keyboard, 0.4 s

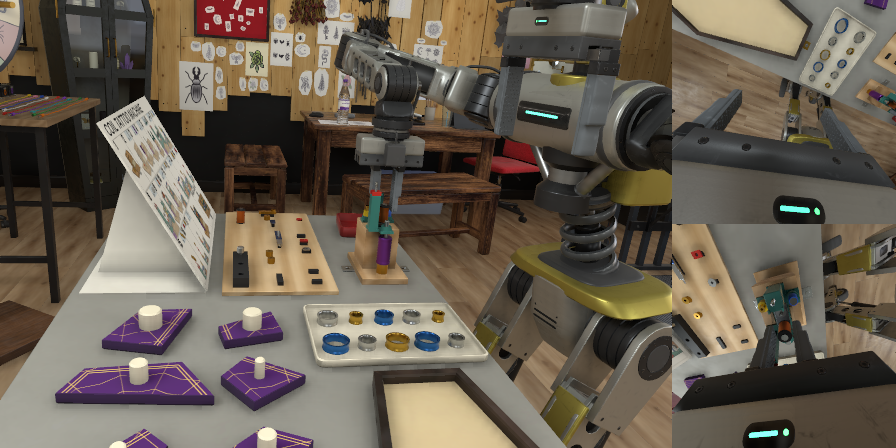R 104 252 937, 0 100 0, 99 0 17, 24. L 217 64 564, 0 100 0, -35 0 94, 110. Base. Camera 383, 2 30 95, 100 -7 0

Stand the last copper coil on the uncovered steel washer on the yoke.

R> a1 r15 w1 x1
